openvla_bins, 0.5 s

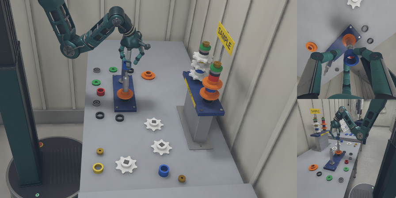R -86 -169 1419, -9 78 62, -92 17 -34, 41, tips 0 -26 152, 26 15 153, -27 15 154. Base. Camera 995, 9 -78 -62

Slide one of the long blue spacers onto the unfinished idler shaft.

125 151 145 128 128 128 46 128 128 128 128 128 128 128 128 128 128 128 128
